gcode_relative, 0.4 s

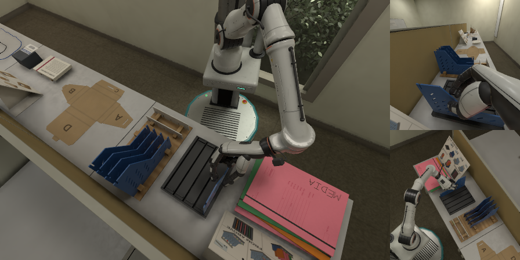R 724 92 174, 62 -24 -75, -35 -94 1, 19, tips 21 46 176, 34 87 178, 9 86 178, -14 57 94, -30 55 84. Base. Camera 929 84 874, -47 -17 -86, -25 97 -5

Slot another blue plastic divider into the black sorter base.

G91 G1 X-35.0 Y-27.2 Z39.7 A-0.4 B0.2 C0.1 S19.0
